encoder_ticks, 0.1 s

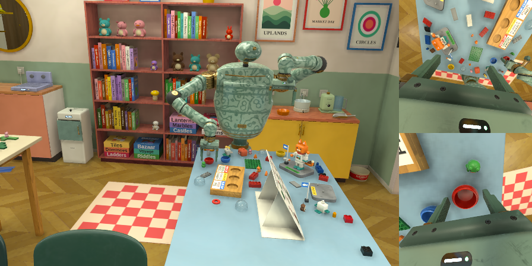R joints 81 42 -113 108 88 -75 95, 394 -196 810, 0 0 -100, 0 -100 0, 77. L joints 132 35 -109 92 156 -113 90, 482 184 1202, 0 0 -100, 0 -100 0, 110. Torso joints 349. Base. Camera 2169 -87 1590, -94 -9 -33, -10 99 2
2970,2526,767,3278,3048,1193,3128,77,3549,2444,813,3091,3819,764,3068,110,349,0,0,2048

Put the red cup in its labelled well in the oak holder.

2965,2525,767,3275,3042,1196,3127,77,3549,2444,813,3091,3819,764,3068,110,349,0,0,2048
